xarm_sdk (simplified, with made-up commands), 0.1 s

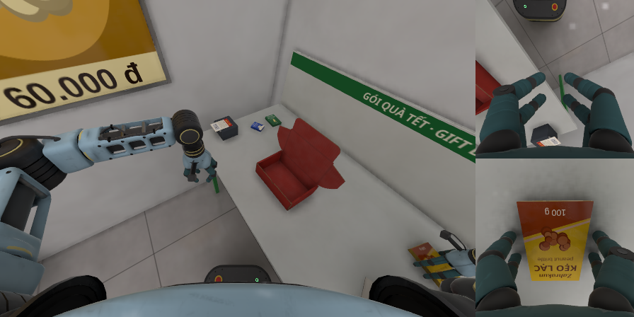R 178 -723 17, 0 0 -100, 28 -96 0, 107, tips 19 -62 131, 19 61 131, -19 61 131, -19 -62 131. L 429 123 229, 1 0 -100, -1 100 0, 25, tips 19 21 131, 19 -21 131, -19 -21 131, -19 21 131. Base. Head 0 52. Camera 128 -2 711, 61 0 -79, 0 -100 0
right.set_servo_cartesian([178.3, -723.3, 17.0, -180.0, -0.1, 16.0])
right.set_gripper_position(814)
right.move_thumb(18.7, -62.0, 131.3)
right.move_index(18.6, 61.1, 131.0)
right.move_middle(-18.6, 61.5, 131.1)
right.move_ring(-18.6, -61.6, 130.8)
left.set_servo_cartesian([429.2, 123.3, 228.5, 179.8, 0.4, -179.6])
left.set_gripper_position(191)
left.move_thumb(18.6, 20.6, 131.1)
left.move_index(18.6, -20.8, 131.2)
left.move_middle(-18.6, -21.3, 131.4)
left.move_ring(-18.6, 20.6, 130.9)
base.move(0.0, 0.0, 0.0)
head.move(0.0, 52.0)

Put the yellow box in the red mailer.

right.set_servo_cartesian([177.9, -723.6, 17.0, -180.0, 0.0, 16.0])
right.set_gripper_position(789)
right.move_thumb(18.7, -59.0, 131.3)
right.move_index(18.6, 58.4, 131.0)
right.move_middle(-18.6, 58.5, 131.1)
right.move_ring(-18.6, -57.6, 130.8)
left.set_servo_cartesian([429.3, 123.0, 228.4, 179.8, 0.3, -179.6])
left.set_gripper_position(195)
left.move_thumb(18.6, 20.8, 131.2)
left.move_index(18.6, -21.6, 131.6)
left.move_middle(-18.6, -21.0, 131.4)
left.move_ring(-18.6, 21.0, 131.0)
head.move(-0.1, 51.9)
